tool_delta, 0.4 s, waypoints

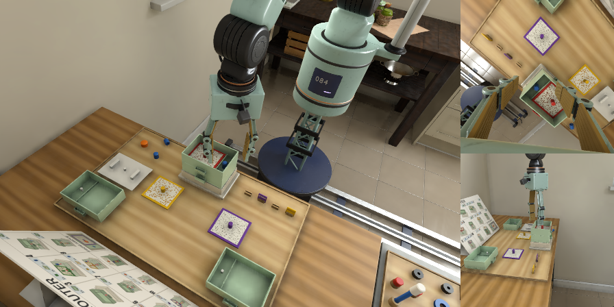R 47 591 544, 1 100 1, -99 1 -13, 91. Base. Camera 784, 6 73 68, 100 -9 0

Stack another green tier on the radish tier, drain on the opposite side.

R644496536499501451534
